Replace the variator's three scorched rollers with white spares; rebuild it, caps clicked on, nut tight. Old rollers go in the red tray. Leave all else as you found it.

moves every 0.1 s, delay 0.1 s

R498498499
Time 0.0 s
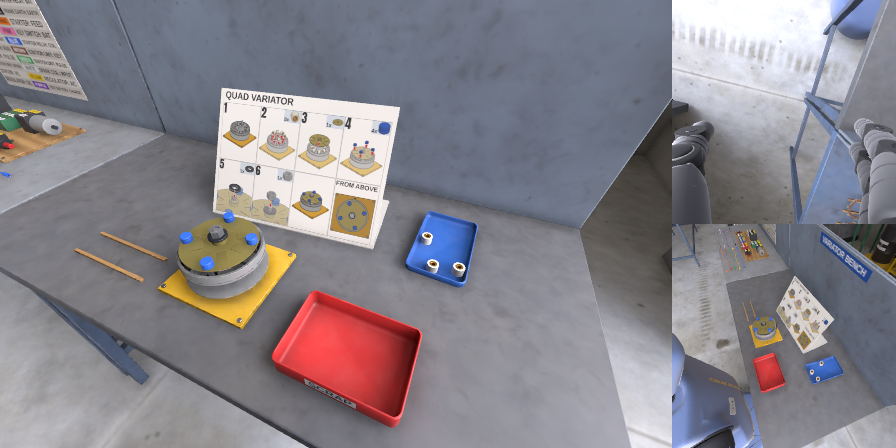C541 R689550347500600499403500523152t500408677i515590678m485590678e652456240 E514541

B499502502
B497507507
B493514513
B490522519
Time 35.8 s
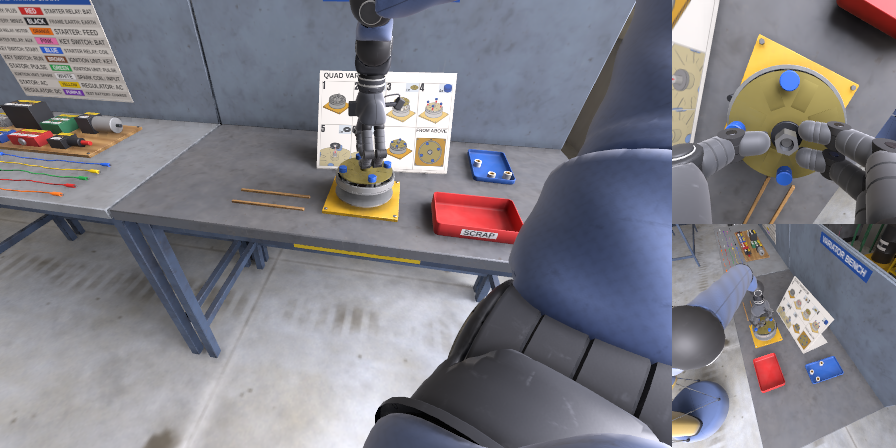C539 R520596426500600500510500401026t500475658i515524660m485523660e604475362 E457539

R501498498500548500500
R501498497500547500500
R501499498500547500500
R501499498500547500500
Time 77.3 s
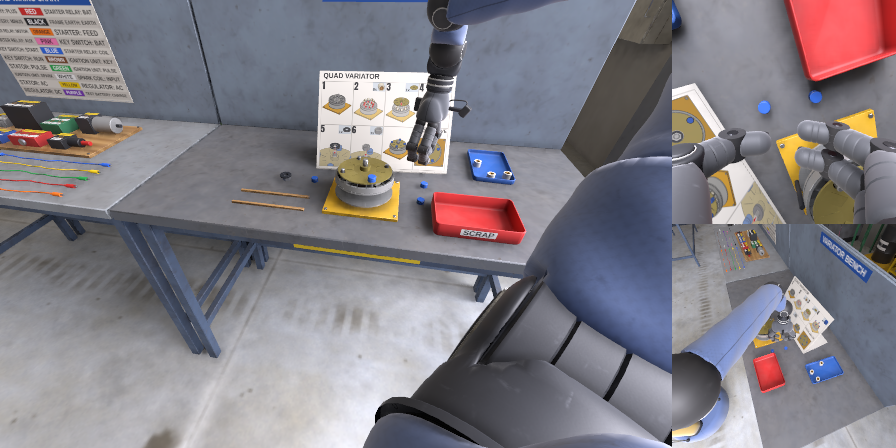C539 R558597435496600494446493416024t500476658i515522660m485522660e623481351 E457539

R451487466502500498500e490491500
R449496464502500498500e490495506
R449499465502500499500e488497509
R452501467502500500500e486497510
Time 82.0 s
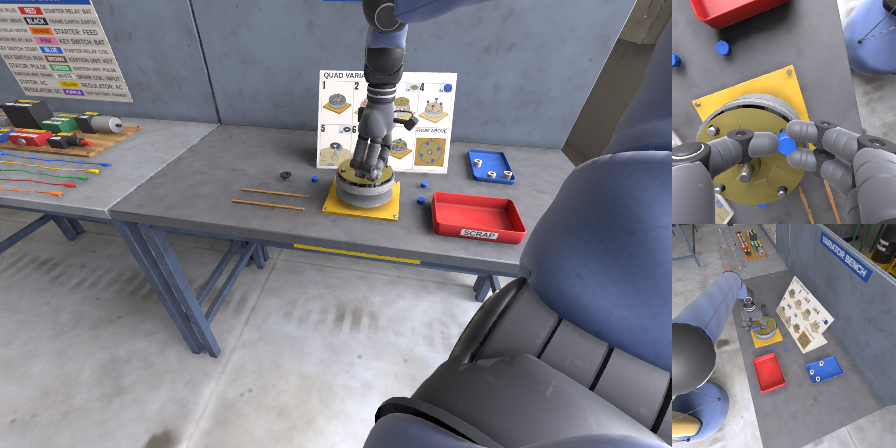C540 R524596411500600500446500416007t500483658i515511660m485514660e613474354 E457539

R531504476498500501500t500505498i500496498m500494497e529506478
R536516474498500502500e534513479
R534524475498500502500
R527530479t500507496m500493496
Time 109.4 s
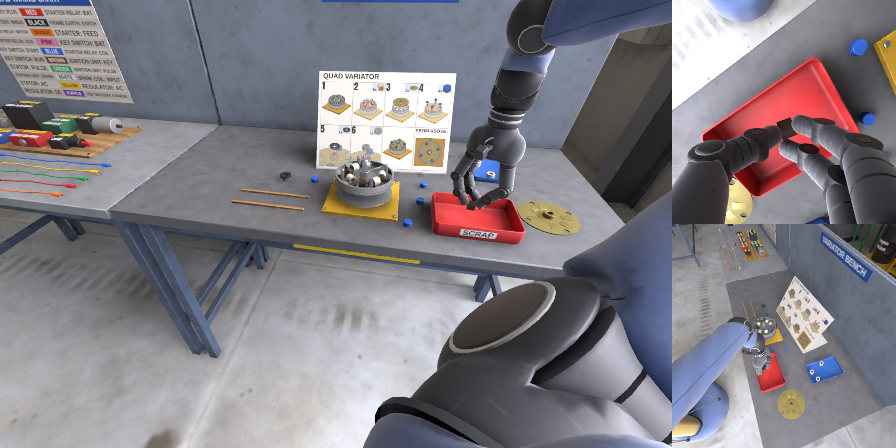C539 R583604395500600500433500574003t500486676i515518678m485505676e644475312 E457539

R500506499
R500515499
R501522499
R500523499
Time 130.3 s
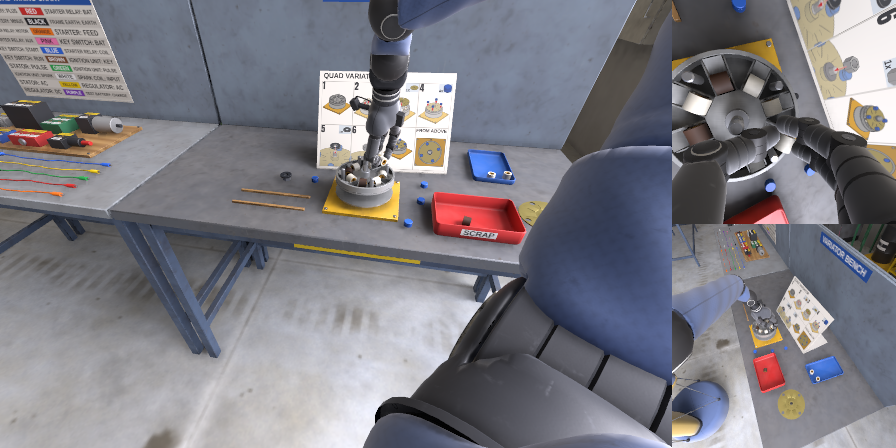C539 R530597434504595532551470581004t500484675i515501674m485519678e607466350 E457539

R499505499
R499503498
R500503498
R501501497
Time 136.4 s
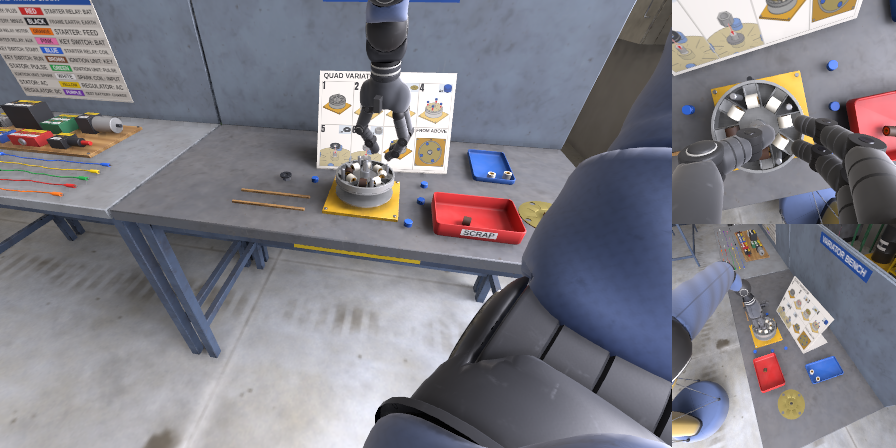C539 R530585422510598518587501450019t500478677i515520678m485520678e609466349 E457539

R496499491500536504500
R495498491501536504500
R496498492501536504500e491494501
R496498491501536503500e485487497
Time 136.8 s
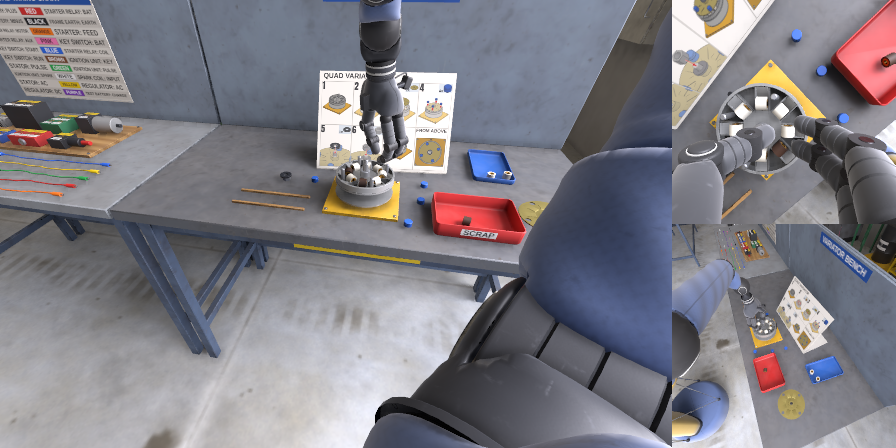C539 R528585418512598513541507409019t500478677i515520678m485520678e606466351 E457539

R496498491501536502500e488493501
R496499491501536502500
R496499492501536502500
R497499492502536502500
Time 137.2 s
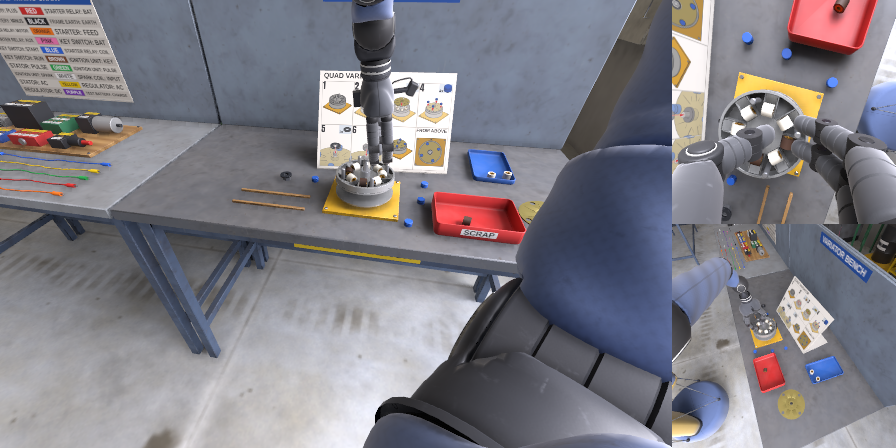C539 R526585415514599508487510401019t500478677i515520678m485520678e602464352 E457539

R496499491502536501500e496503507
R495498491502536500500e486490499
R495498491502537500500e485489499
R496498491502536500500
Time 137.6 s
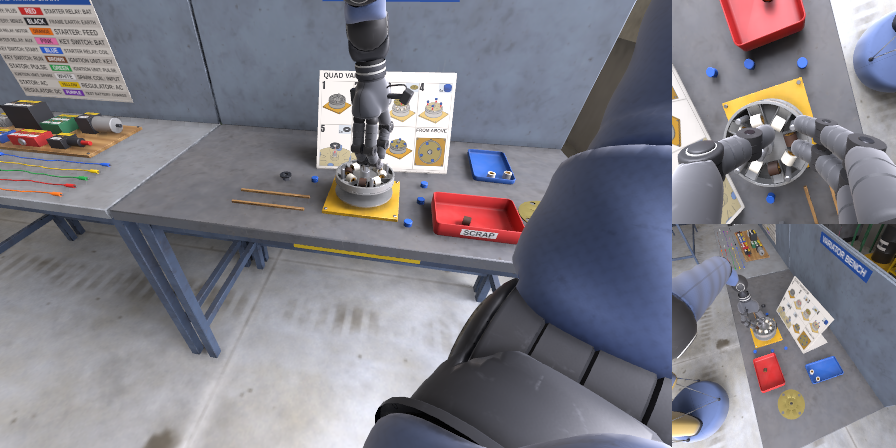C540 R524585411516599503442512419019t500478677i515520678m485520678e599463352 E457539

R497499491502536499500
R497503492503534499500
R496506493503532499500
R497511494502523499500
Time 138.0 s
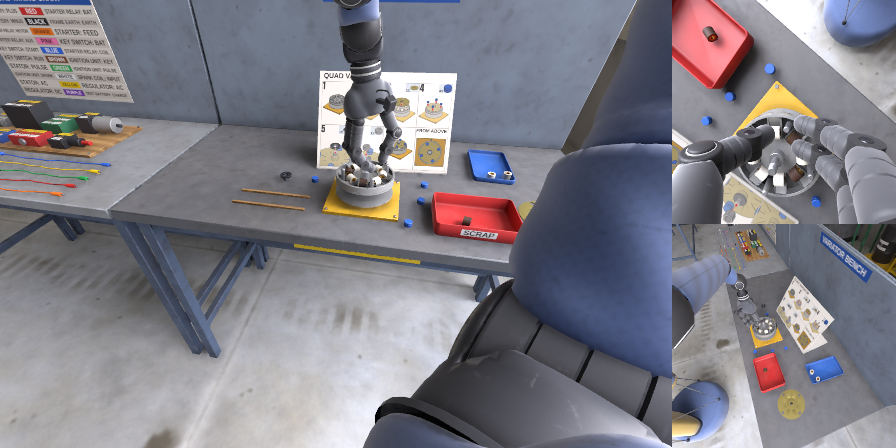C539 R523586408517598499409515461019t500478677i515520678m485520678e597463355 E457539

R499515496500512499500
R500511497500505500500
hold
R500498498
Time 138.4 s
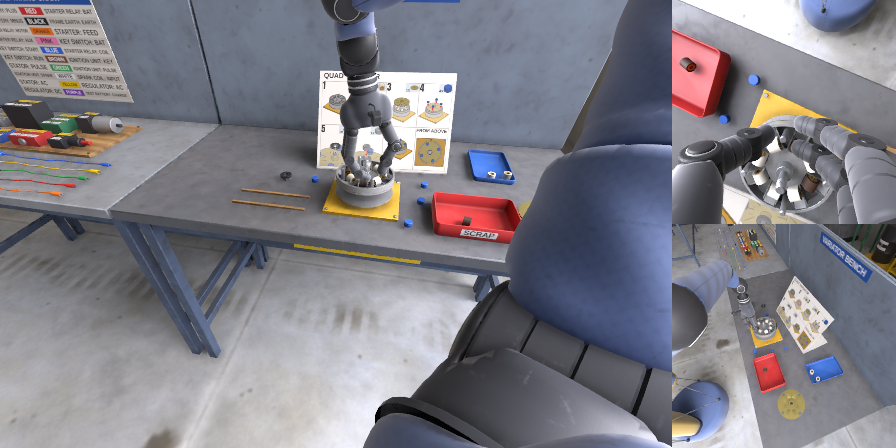C540 R523592407518598496403517484019t500478677i515520678m485520678e597467358 E457539

hold
R499499499
R499505499
R499511499
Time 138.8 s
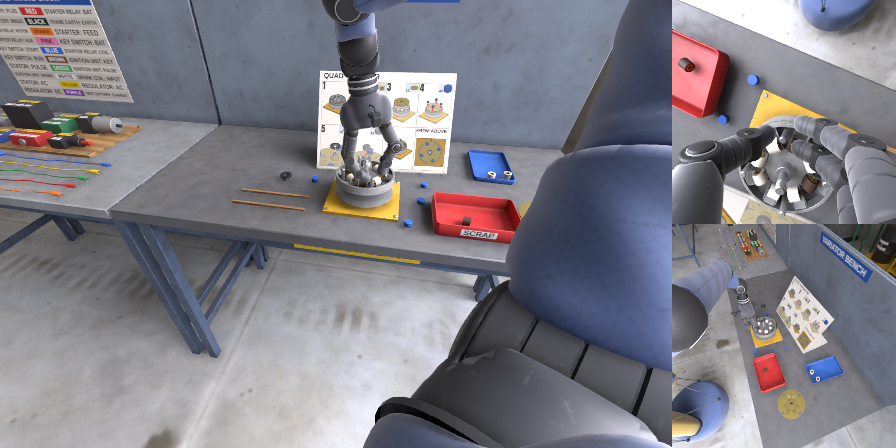C539 R522591407518598496403517484019t500478677i515520678m485520678e597467359 E457539

R500513500
R500511500
R500508499
R500505499
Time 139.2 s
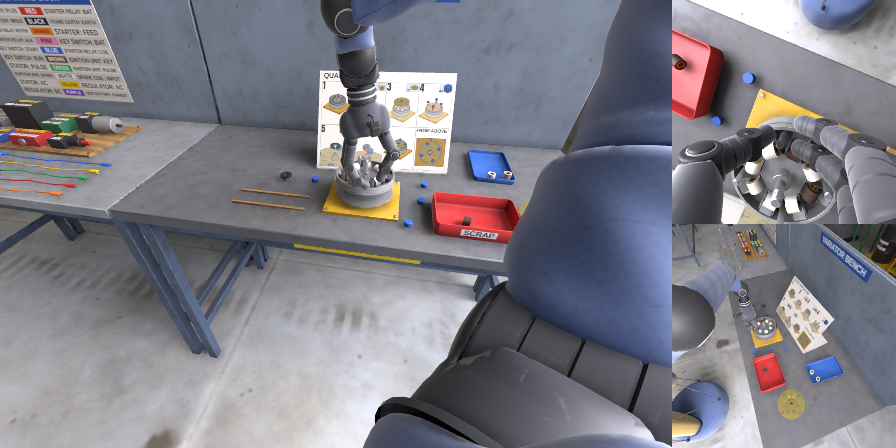C539 R522597407518598496403517484019t500478677i515520678m485520678e596469361 E457539

R500503500
R501501501
R501498501
R500496501
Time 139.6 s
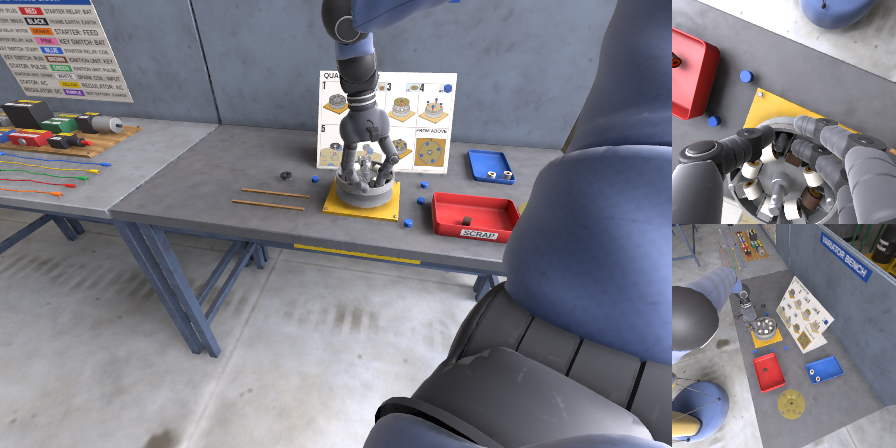C539 R522599408518598496403517484020t500478677i515520678m485520678e596470363 E457539

R500496502
R500496502
R500495503
R501495504
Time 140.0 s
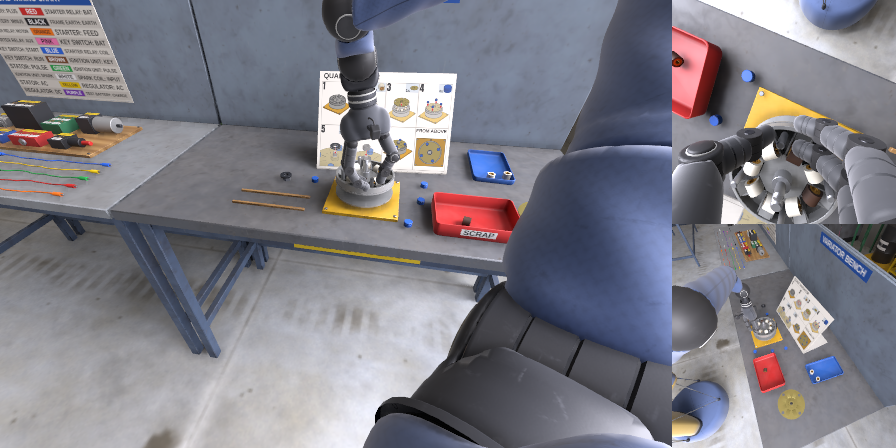C539 R523598408518598496403517484020t500478677i515520678m485521678e596470363 E457539

R501495505
R501496505501501499500m500500501
R501497505
R501498505
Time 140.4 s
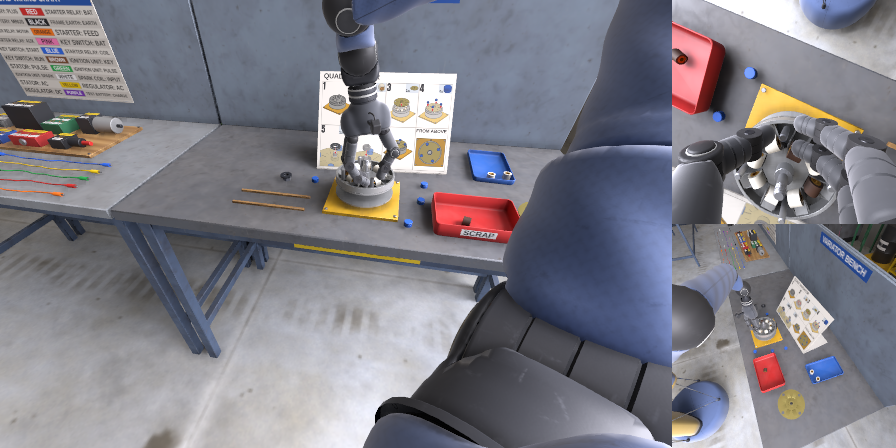C539 R523596410518598496403517484020t500478677i515520678m485520677e596469362 E457539

R502498505
R503498505m500502502
R501496504m500501500
R500495503m500500499
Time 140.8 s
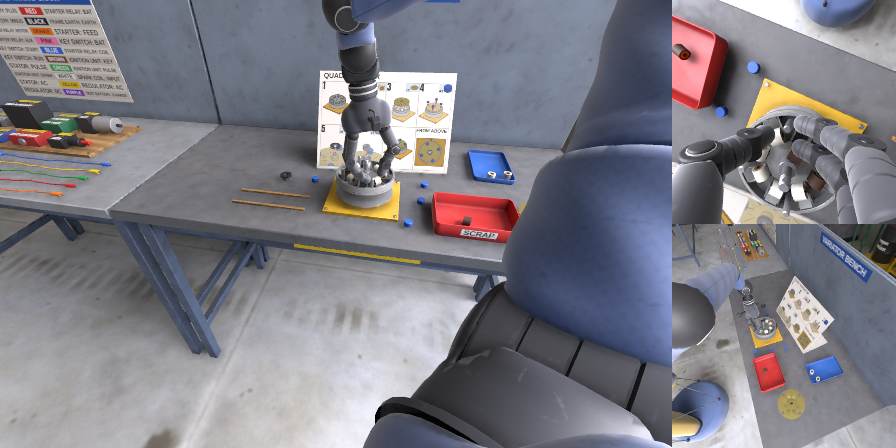C539 R523595413518598496403517484020t500478677i515520678m485521679e595469362 E457539

R500494503
R500494503500500501500m500498499
R497495504502498507500
R494497506503497512500
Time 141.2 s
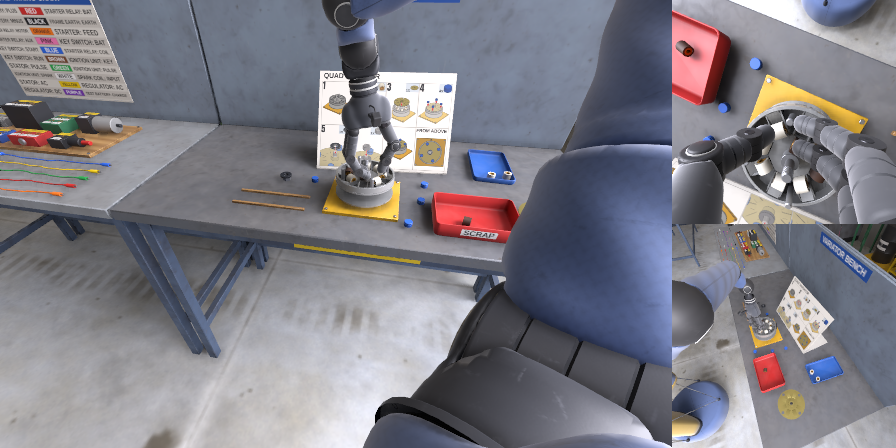C539 R524594414518598496403517484020t500478677i515520678m485521678e595468361 E457539

R493500507503496514500
R492502507503496512500
R494501503502498507500
R497499500
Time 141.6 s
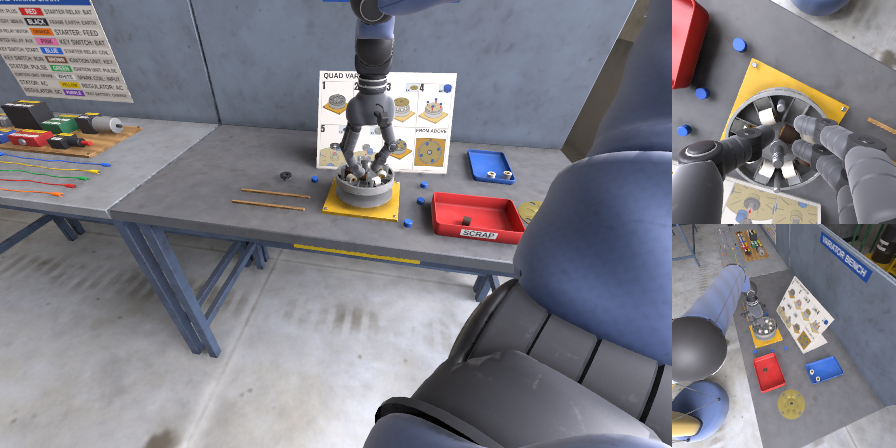C539 R520594418500600500402500479020t500478677i515520678m485521678e609478360 E457539

hold
hold
hold
hold
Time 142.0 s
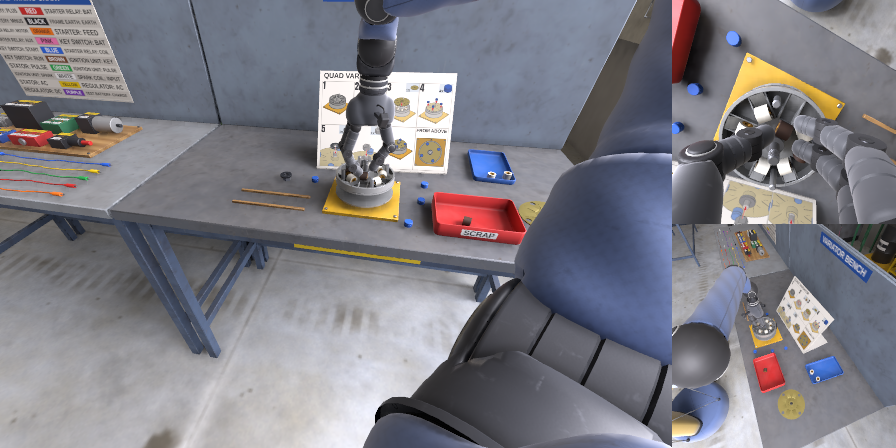C539 R519595418498600501402498479020t500478677i515520678m485521678e611479360 E457539

R501499499
hold
hold
hold
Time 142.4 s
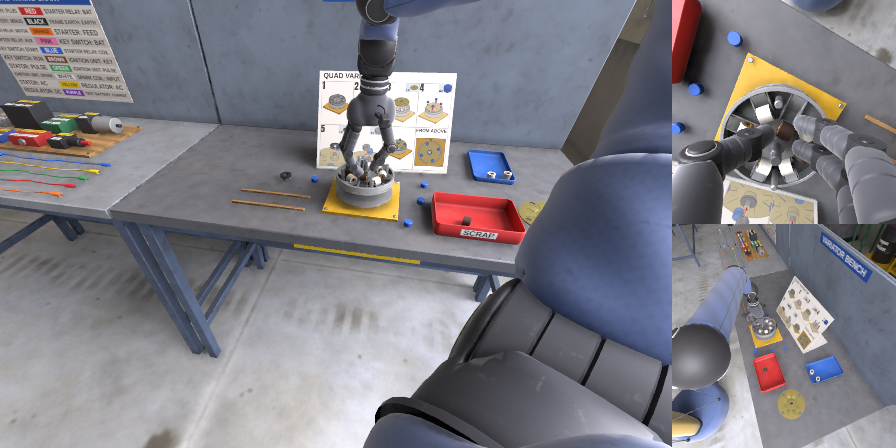C539 R519595418498600501402498479020t500478677i515520678m485521678e612480360 E457539

R500502499
R500506499
R499508499
R499507499
hold
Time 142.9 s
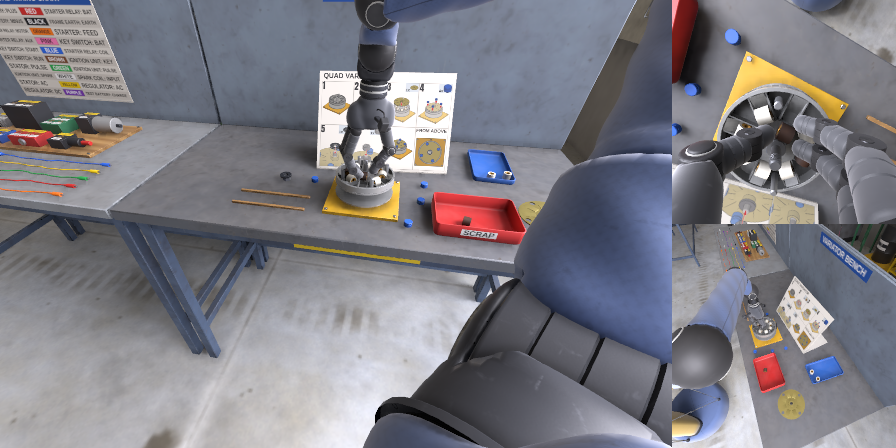C539 R519598419498600500402498479020t500478677i515520678m485521678e611481362 E457539

hold
hold
hold
hold
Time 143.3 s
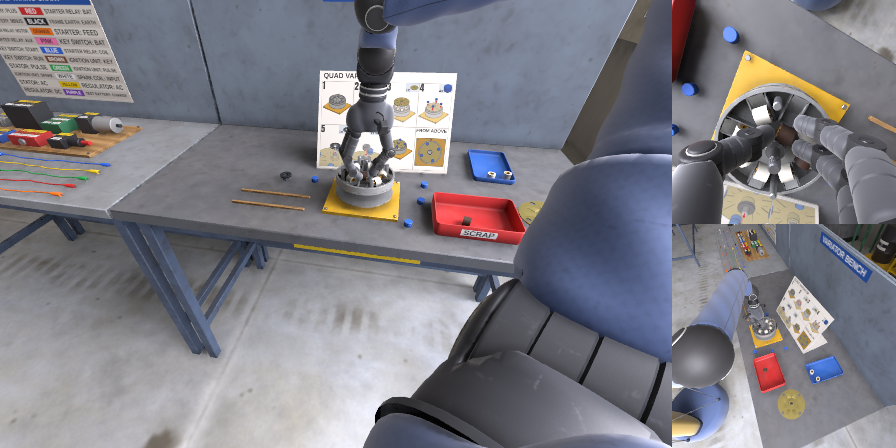C539 R519598419498600501402498479020t500478676i515520678m485521678e611481362 E457539

R499500498
hold
hold
hold
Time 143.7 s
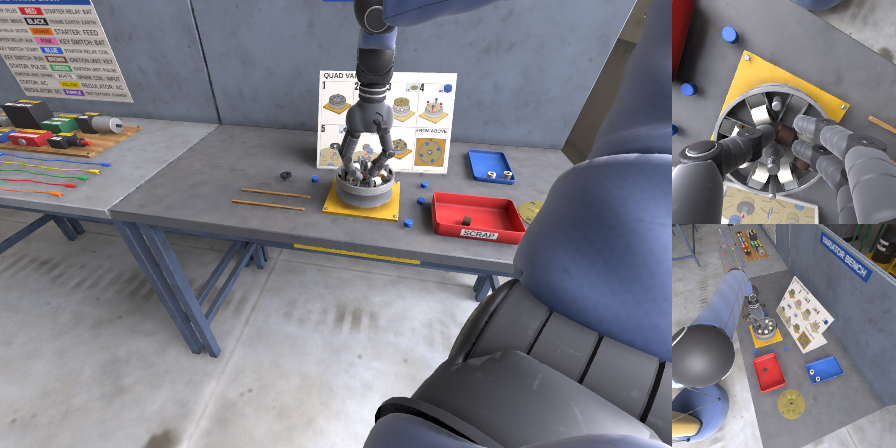C539 R519599419498600501402498479019t500478676i515520678m485521678e611481362 E457539

R500498498500500501500t500504500i500495500m500496500
hold
Rt500505500i500495500m500496500
Rt500505500i500495500m500496500
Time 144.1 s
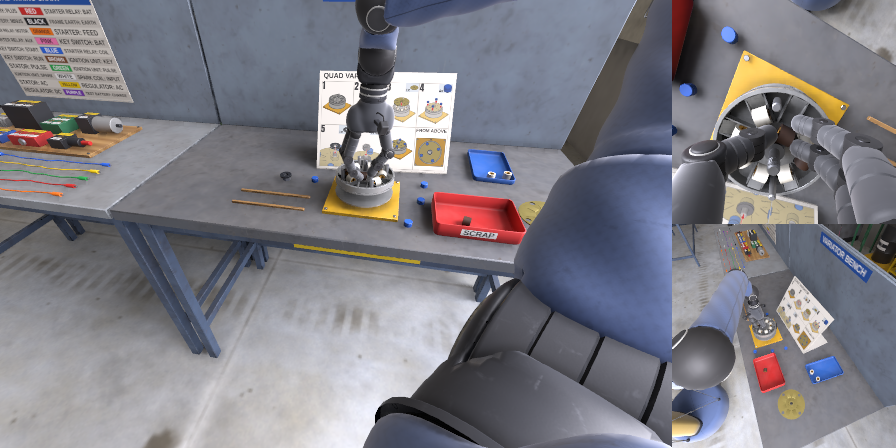C539 R519599418497600501402497479013t500482676i515517678m485518678e612482362 E457539

Rt500499500i500495500m500501500
Rt500499500i500495500
R500499499i500495500
Ri500495500
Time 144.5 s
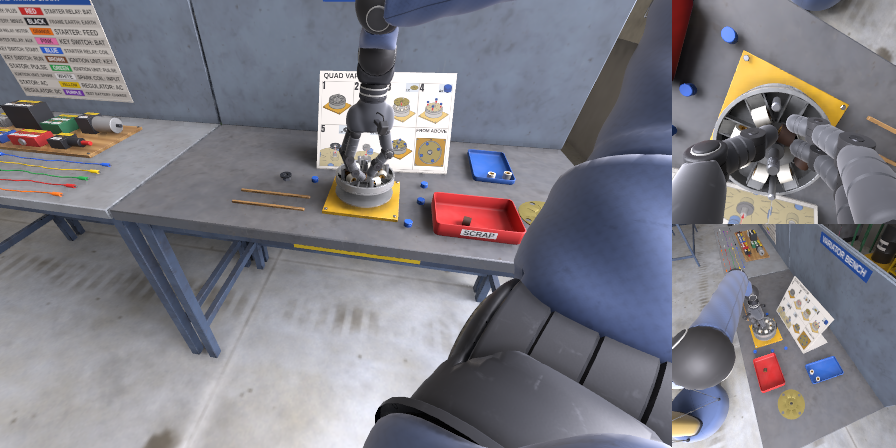C539 R519599419497600501402497479011t500482677i515511678m485519678e612482362 E457539

Rt500504499i500499499m500497499
Rt500508497i500496498m500493498
Rt500512495i500494496m500490497
Ri500494497m500490497
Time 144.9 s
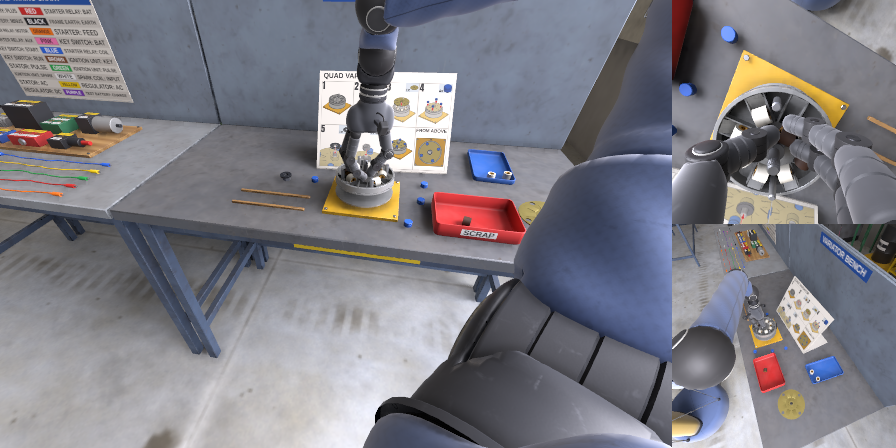C539 R519599419497600501402497479006t500484676i515507677m485518678e612482362 E457539

R500496498
R500492498m500489496
R500489499t500508497m500488496
R500487499t500505499i500500501m500491497
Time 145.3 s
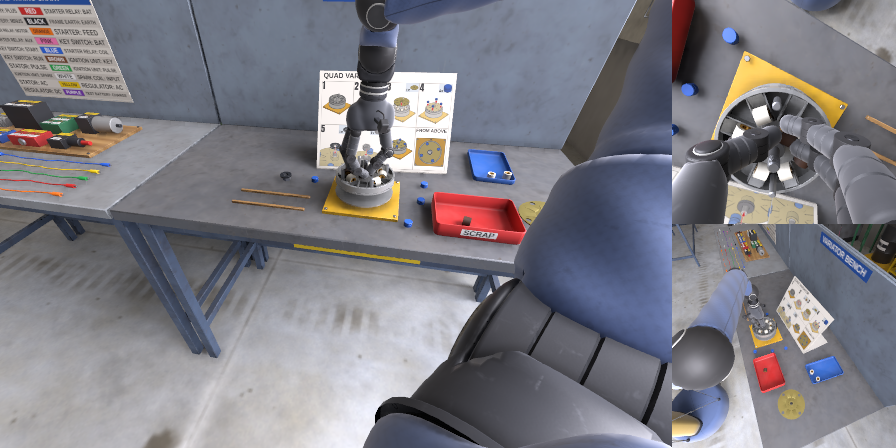C539 R519597418497600501402497479003t500486675i515505675m485518678e612481361 E457539

R500486498
R500484498
R499487499t500506498i500499500m500490497
R499493499
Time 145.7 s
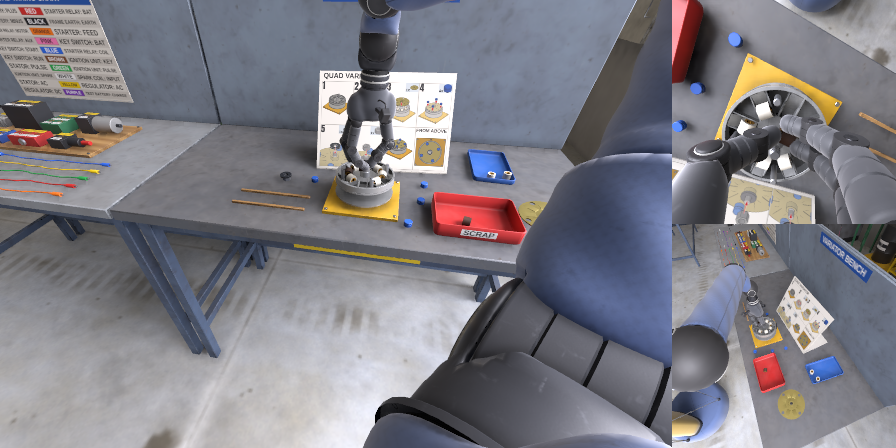C539 R519591418497600501402497479004t500485676i515505676m485518678e612479359 E457539

R500497499
Rt500508497i500498499
Rm500489496
R503494498
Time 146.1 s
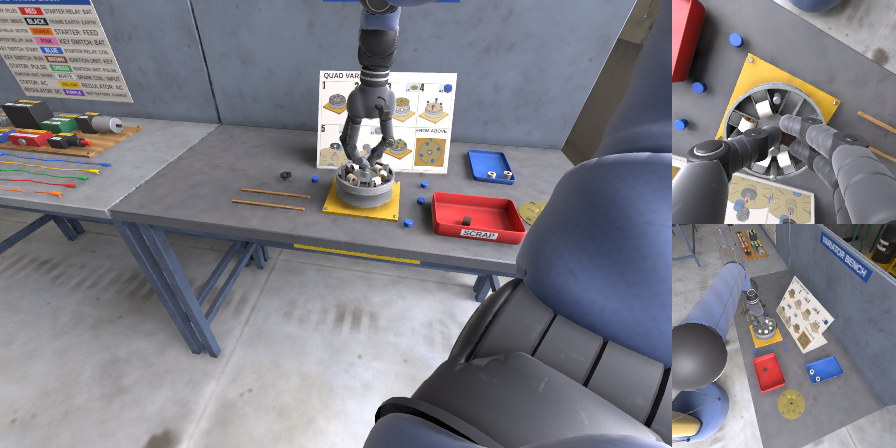C539 R519591419497600501402497479003t500485676i515505676m485518678e612478359 E457539

R509487496t500508497i500498499
R521487493e510490481
R538495491500500499500e517488472
R551503489e529501472
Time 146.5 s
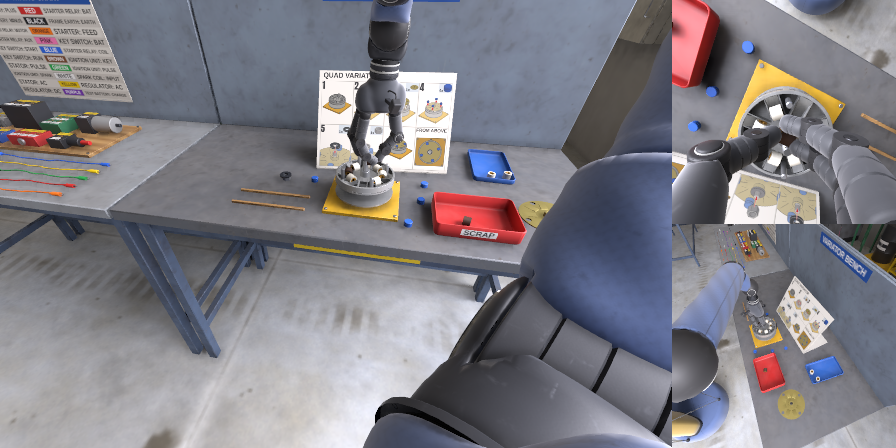C540 R526587417497600501402497479003t500486676i515504676m485518678e615476354 E457539

R555509487i500497499m500488496e537512475
R556512488500500499500t500510496i500496498m500487495e536514475
R554512488500500498500e530511474
R554513487e527508471
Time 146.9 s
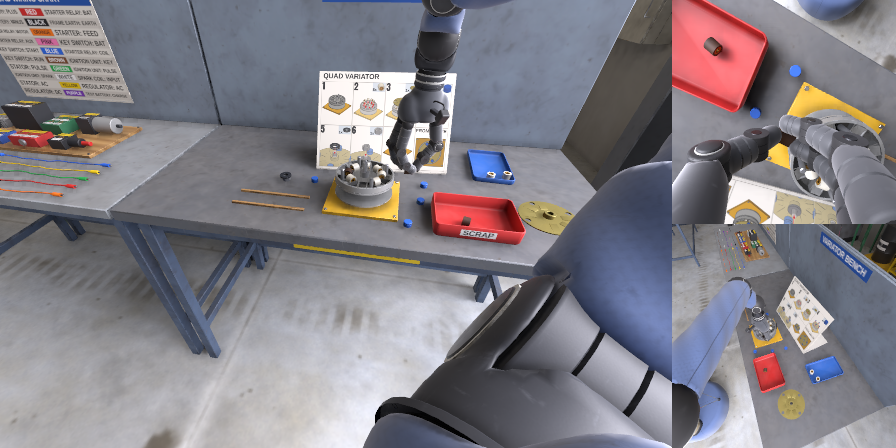C539 R550592413497600500402497478003t500486676i515504676m485518678e630478341 E457539

R555512487i500497499
R556512487500500498500
R555511487
R554511487500501498500
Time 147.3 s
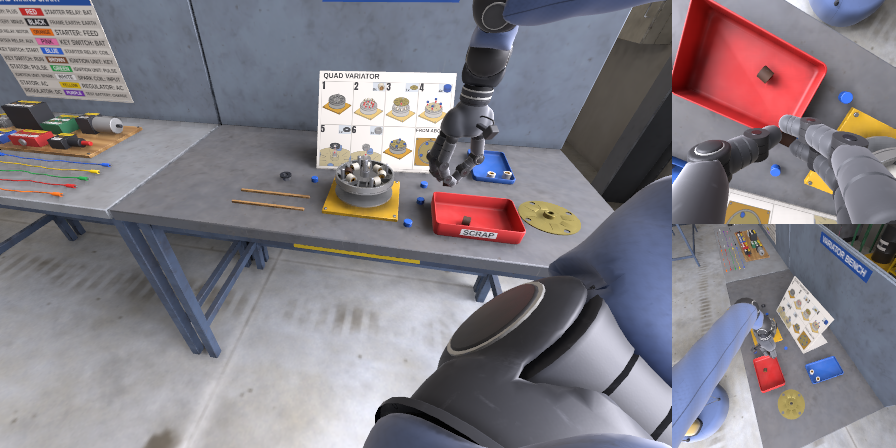C539 R577598408498600500402498478002t500486676i515504676m485518678e644481323 E457539

R553511488
R544509490500500498500
R531506492e509506488
R517503495e507508496
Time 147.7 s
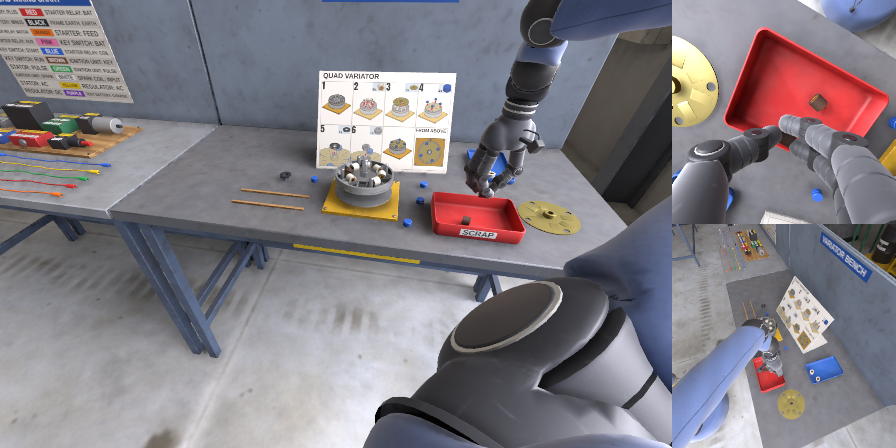C539 R595603404499600500402499479002t500486676i515504676m485518678e648481314 E457539

hold
Rt500508497i500499499
R499498499500500499500t500506498i500500499m500489496
hold
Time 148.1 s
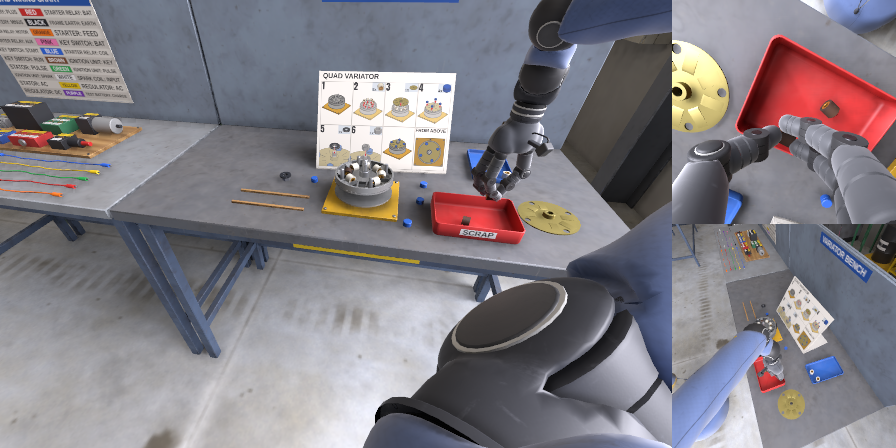C539 R598604404500600500402500479003t500486676i515504676m485518678e650483312 E457539

R499503499
R499512499i500499500
R499519499
R498523499
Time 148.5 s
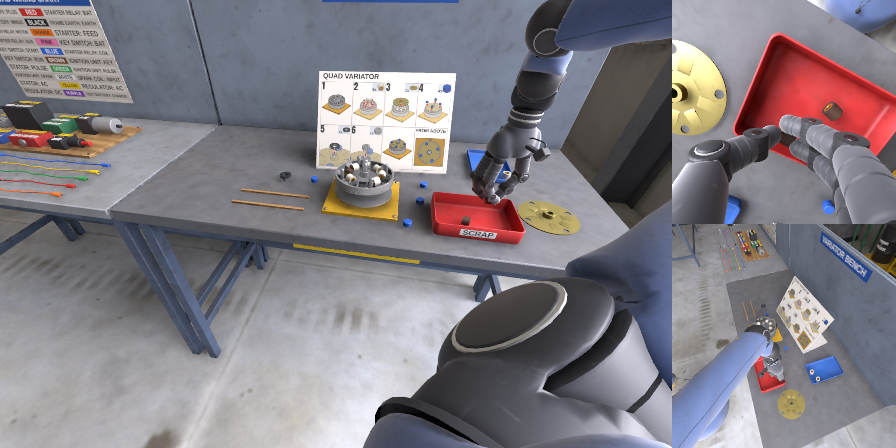C539 R598607404500600500402500479003t500485676i515504676m485518678e650484313 E457539

R498520498
R499513498
R500506499t500508497m500488496
hold
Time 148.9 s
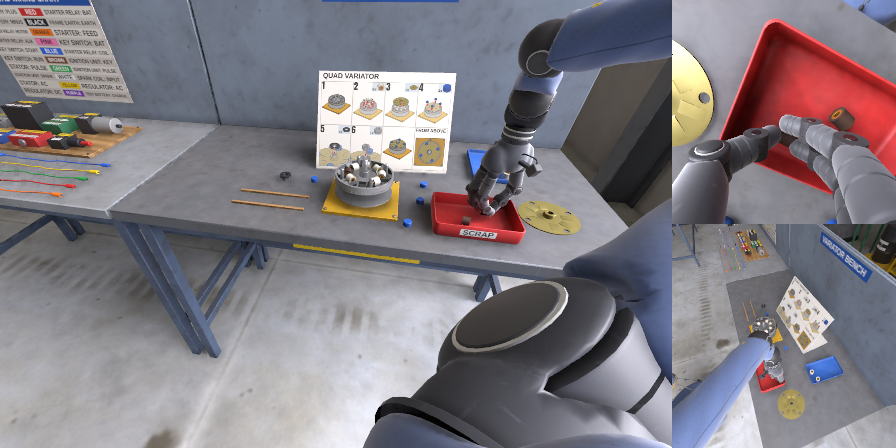C539 R597616403500600500402500479003t500485676i515504676m485518678e651488316 E457539

hold
R499499499
hold
Ri500498499m500487495
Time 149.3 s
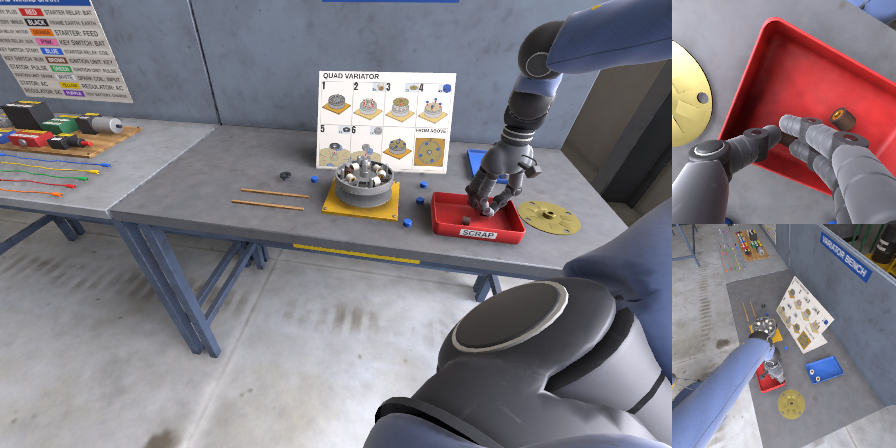C539 R597616403500600500402500479003t500485676i515504676m485517678e652488316 E457539

R499499500t500509496
hold
hold
hold
Rt500505499i500499500m500493498
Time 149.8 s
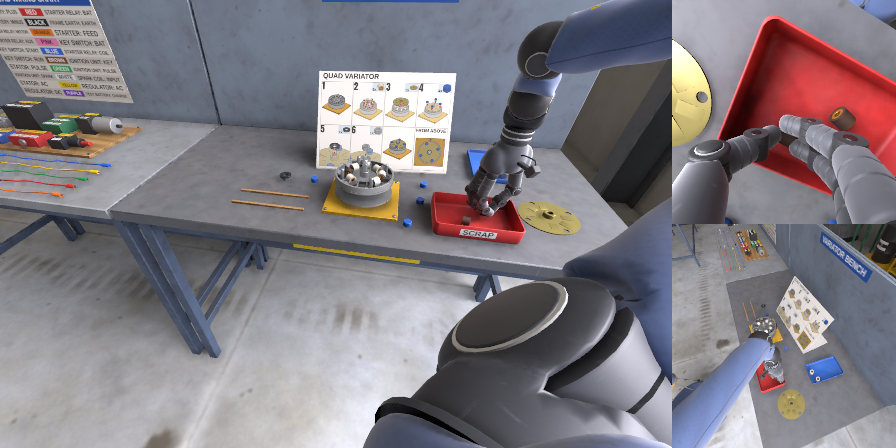C539 R597616404500600500402500479003t500485676i515504676m485517678e652488317 E457539

Rt500500501i500499500m500499500
Rt500498500i500502500m500502500
Rt500498499i500503500m500503500
Rt500497499i500505500m500504500
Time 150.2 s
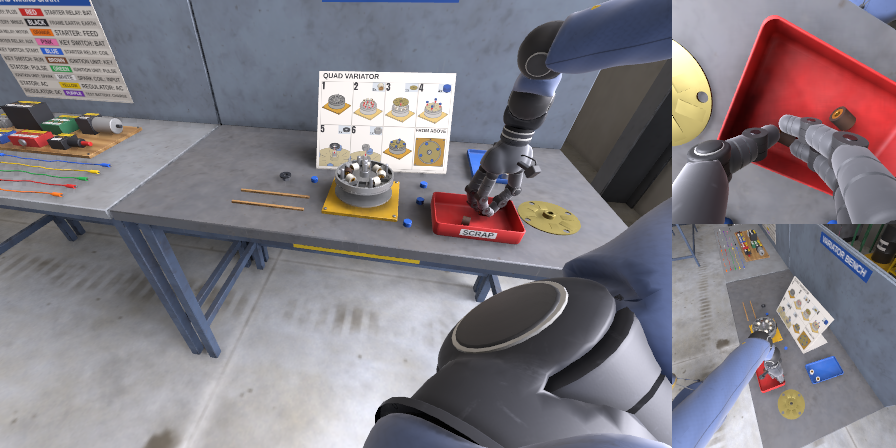C539 R597616404500600500402500479006t500483677i515504676m485519678e652488317 E457539

Rt500492500i500514501m500508500
Ri500516502
Rm500502500
Ri500508501
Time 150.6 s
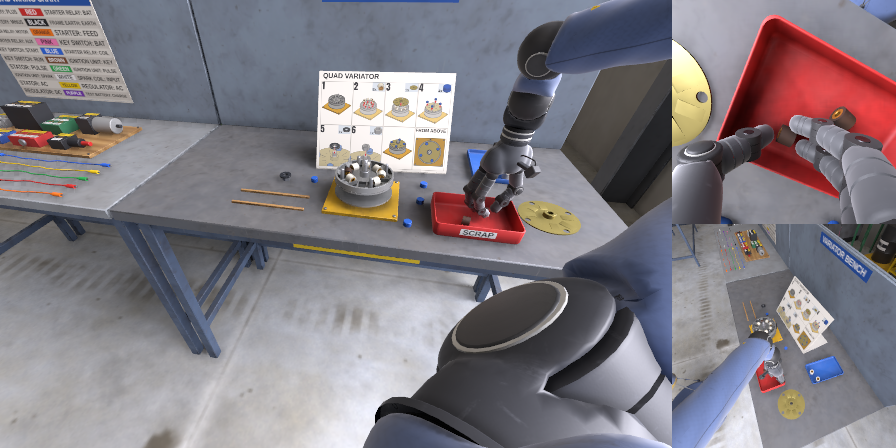C539 R597616404500600500402500479023t500476677i515518677m485526678e652488317 E457539

hold
R499493499
R499484499
R500476499
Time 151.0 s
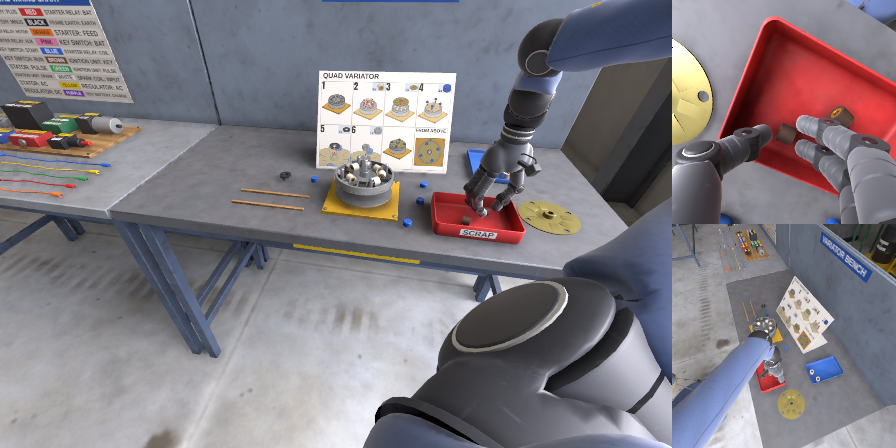C539 R597613404500600500402500479026t500475677i515523678m485524678e651487315 E457539

R501472499
R506478511500506500500
R514490530500515501500
R521500545500521501500
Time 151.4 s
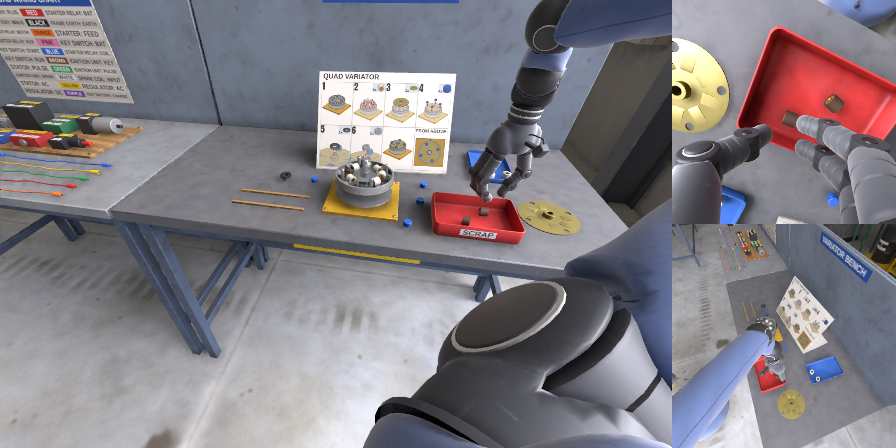C539 R599605408500600501401500486026t500475677i515523678m485524678e650484314 E457539

R524506551500524501500
R524508553500525500500
R525508553500525500500
R524508551501525500500
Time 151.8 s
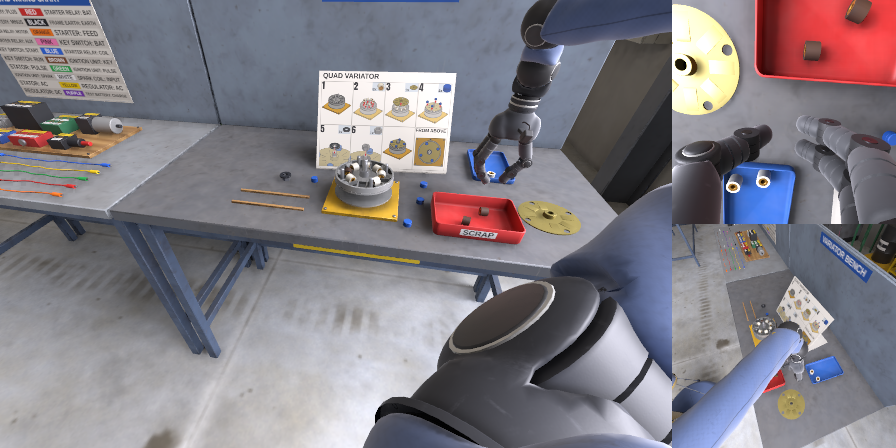C539 R609608430498600499402498522026t500475677i515523678m485524678e648491328 E457539

R524507550501525500500
R521506542501521500500e488520535
R516505531501515499500e485507526
R509501518501509499500e487500517
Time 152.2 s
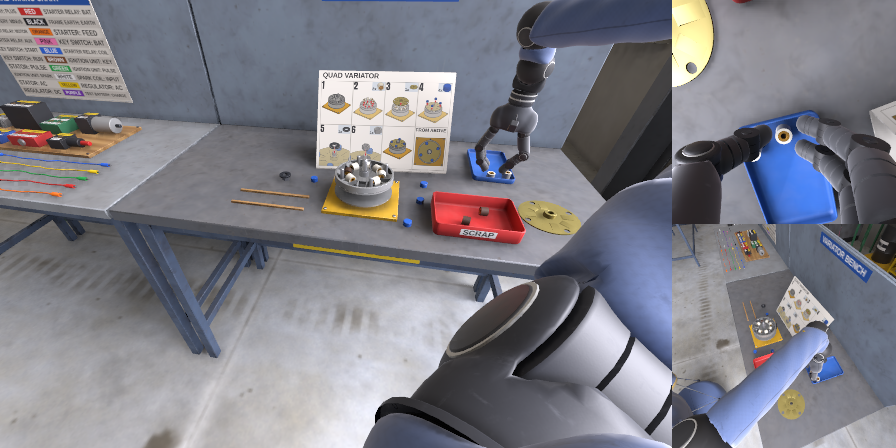C540 R619612452497600499416498554026t500475677i515523678m485524678e641499345 E457539

R503498506e494500508
hold
hold
hold
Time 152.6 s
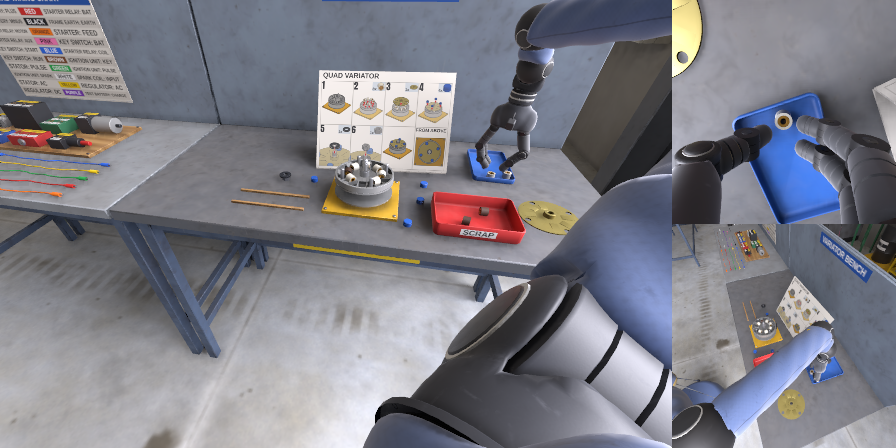C539 R620612454498600500418498557026t500475677i515523678m485524678e640498346 E457539

hold
R499505498
R498511497
R499513498501500500500
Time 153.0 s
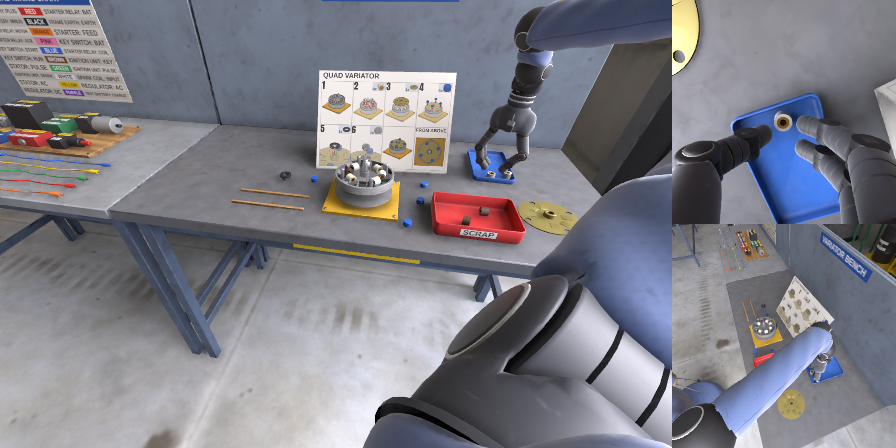C539 R620614454498600500418498557026t500475677i515523678m485524678e640499347 E457539

R500510498
R500504498
hold
hold
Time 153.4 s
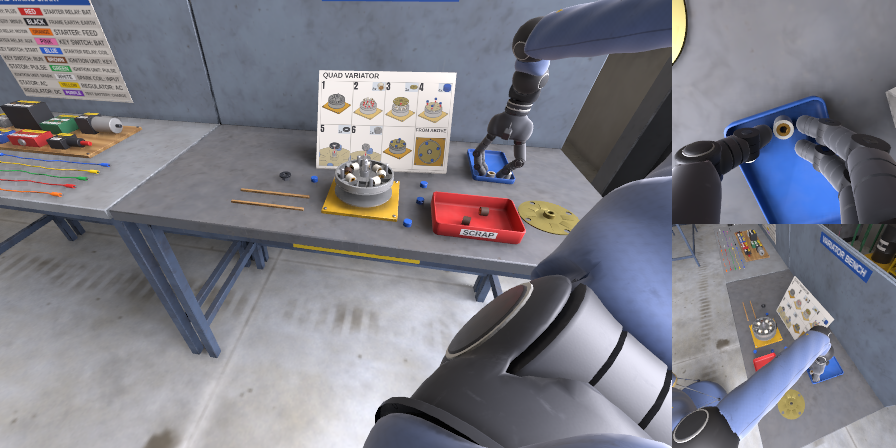C539 R620618454498600501418498557026t500475677i515523678m485524678e641501347 E457539

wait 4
R501498498
hold
hold
hold
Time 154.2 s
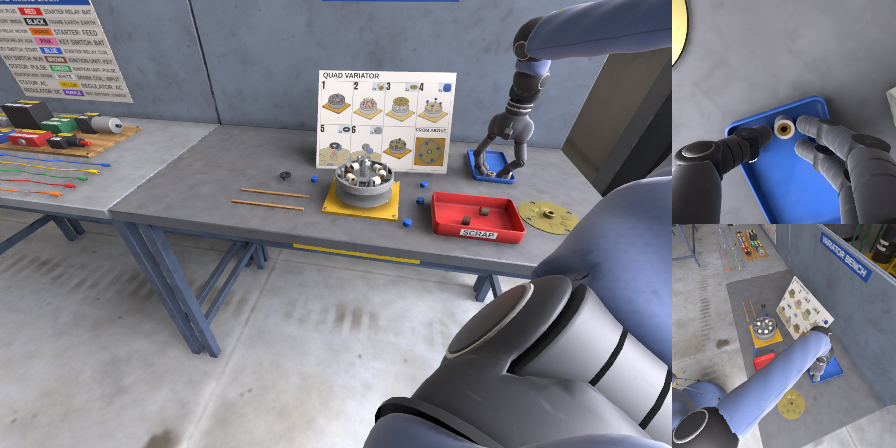C539 R620618453498600501418498557026t500475677i515523678m485524678e642501347 E457539

Rt500506500i500496501m500494500
hold
Rt500506500i500495500m500494500
Rt500506500i500494500m500494500
Rt500500499i500498499m500494499
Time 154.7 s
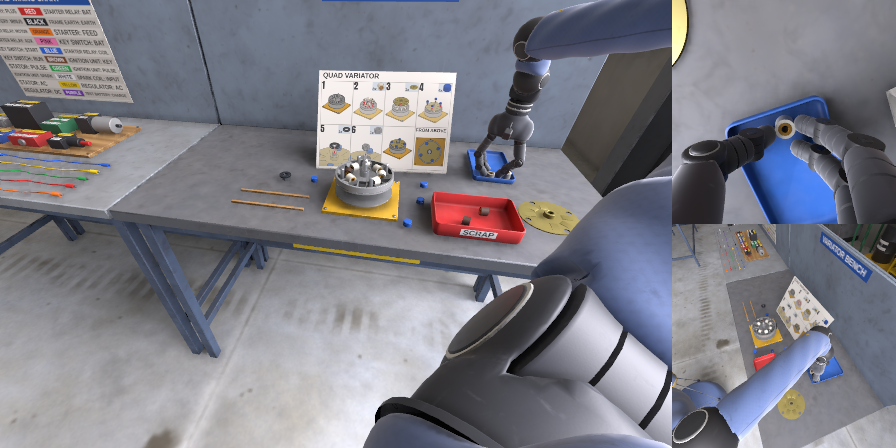C539 R620618453498600501418498557016t500481677i515520679m485518679e642501347 E457539

Rt500500499i500499499m500494499
Rm500494500
hold
Rm500495500
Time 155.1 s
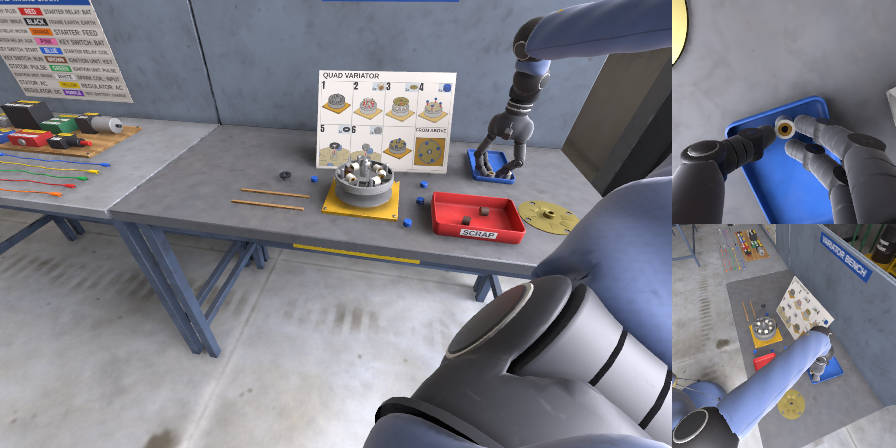C539 R620618453498600501418498557014t500480677i515521678m485512678e642501347 E457539

Rt500502499i500498499m500499499
Rt500506498i500495498m500497498
Rt500509497i500492498m500496498
R499495499t500509497i500491498m500495498
